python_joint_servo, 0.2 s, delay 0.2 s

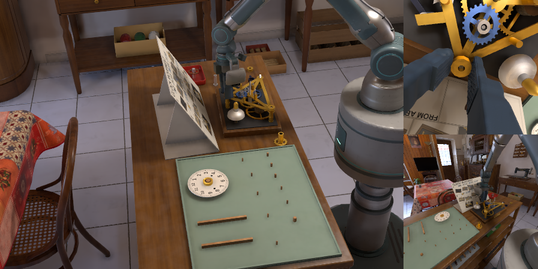R joints 14 38 101 7 44 -38, 565 -108 98, -4 10 -99, -32 94 11, 24. Torso joints 165. Base. Camera 555 1607 1242, 5 -79 -61, -100 -3 -5
arm.servo_j([0.240, 0.668, 1.762, 0.126, 0.773, -0.659])
arm.gripper.move(0.024)
torso.move(0.165)
base.move(0.000, 0.000, 0.000)

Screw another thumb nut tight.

arm.servo_j([0.246, 0.645, 1.809, 0.166, 0.661, 0.217])
arm.gripper.move(0.000)
